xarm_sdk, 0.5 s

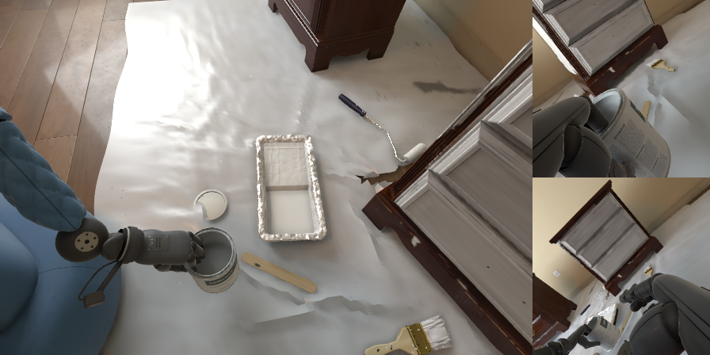R 432 -79 370, -55 81 -20, 84 53 -13, 96, tips 17 -13 122, 29 106 123, 6 107 125, -18 107 121. L 362 341 163, 20 5 -98, -67 -72 -17, 0, tips 17 -33 123, 24 -48 124, 6 -48 122, -13 -54 121. Camera 552 329 761, -26 43 -87, 83 56 3
right.set_servo_cartesian([432.4, -78.9, 370.4, -146.8, -76.2, 89.8])
right.set_gripper_position(850)
right.move_thumb(16.8, -12.7, 121.9)
right.move_index(29.1, 105.9, 123.5)
right.move_middle(5.6, 107.0, 124.6)
right.move_ring(-18.0, 106.8, 121.1)
left.set_servo_cartesian([362.4, 341.3, 162.6, -170.1, -6.3, -44.3])
left.set_gripper_position(0)
left.move_thumb(16.8, -32.8, 122.5)
left.move_index(23.6, -48.3, 124.2)
left.move_middle(5.6, -48.0, 122.2)
left.move_ring(-13.2, -53.8, 121.0)

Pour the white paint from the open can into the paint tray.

right.set_servo_cartesian([432.4, -78.9, 370.2, -146.1, -76.2, 89.2])
left.set_servo_cartesian([436.1, 435.3, 171.5, -170.4, -13.4, -27.9])
left.move_thumb(20.8, -59.7, 110.6)
left.move_index(21.7, -29.3, 115.0)
left.move_middle(5.6, -44.3, 120.1)
left.move_ring(-13.2, -49.0, 118.9)
